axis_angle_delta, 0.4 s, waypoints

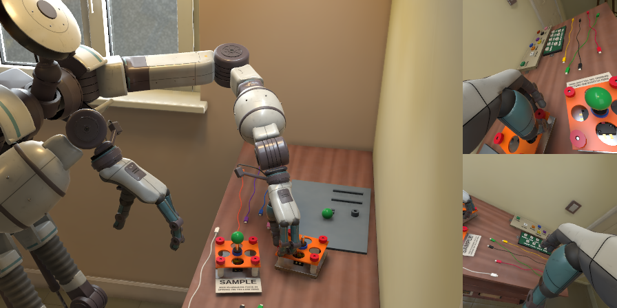R 618 -331 319, 0 0 -100, 100 0 0, 119, tips 21 -14 152, 30 130 154, 6 130 155. L 788 66 76, 0 -1 -100, -74 67 -1, 24, tips 21 -36 153, 34 -81 154, 9 -81 154. Base. Camera 1216 -1279 1059, -35 82 -45, 92 40 1

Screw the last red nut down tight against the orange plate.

right position: 0.0 0.0 0.0
left position: -0.1 -0.1 0.0; rotation: -0.04 -0.11 0.99 30.2; gripper: 2.6; thumb: 0.0 0.1 0.0; middle: 0.0 -0.2 0.1
